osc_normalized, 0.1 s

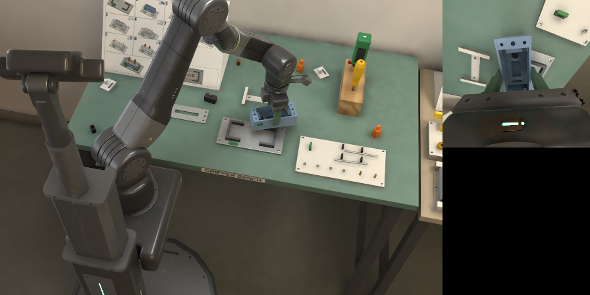R 424 -363 76, 0 0 -100, -92 -38 0, 58. Base. Camera -731 -405 1432, 59 10 -80, 20 -98 2

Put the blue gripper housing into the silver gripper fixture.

[-0.073, 0.061, -0.004, -0.007, -0.001, -0.168, 0.13, 0.000, 0.000, 0.000]
